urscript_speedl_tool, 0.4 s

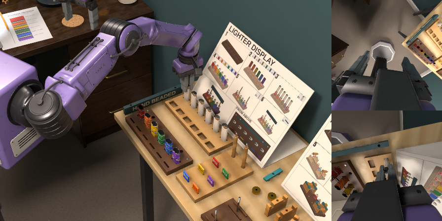R 75 1149 1327, 0 100 0, 86 0 51, 12. L -276 901 1372, 0 100 0, 86 0 -51, 94. Base. Camera 1225, 0 69 72, 100 0 0

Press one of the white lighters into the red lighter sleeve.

speedl(in_tool([0.000, -0.008, -0.098, 0.00, 0.00, 0.00]), a=5) # right
rq_move(255) # right
speedl(in_tool([0.000, 0.000, 0.000, 0.00, 0.00, 0.00]), a=5) # left
rq_move(0) # left
set_base([0.000, 0.000, 0.000])
